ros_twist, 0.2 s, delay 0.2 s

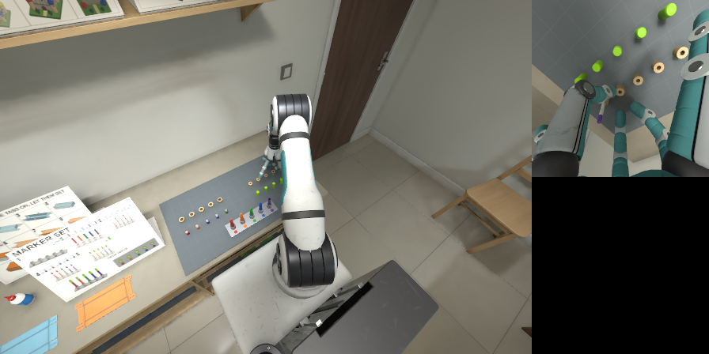R 593 -292 137, -1 1 -100, 100 0 -1, 30, tips 0 -23 147, 113 -36 129, 13 19 146, -14 19 146, -113 -37 129. Base. Camera 5 144 1000, 50 -33 -80, -55 -84 0

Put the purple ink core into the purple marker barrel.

twist: {linear: {x: 0.054, y: -0.128, z: -0.029}, angular: {x: 0.00, y: 0.00, z: 0.00}}
gripper: {position: 0.030}
thumb: {thumb_x: 0.000, thumb_y: 0.000, thumb_z: 0.000}
index: {index_x: 0.000, index_y: 0.000, index_z: 0.000}
middle: {middle_x: 0.000, middle_y: 0.000, middle_z: 0.000}
ring: {ring_x: 0.000, ring_y: 0.000, ring_z: 0.000}
little: {little_x: 0.000, little_y: 0.000, little_z: 0.000}
cmd_vel: {linear: {x: 0.000, y: 0.000}, angular: {z: 0.00}}
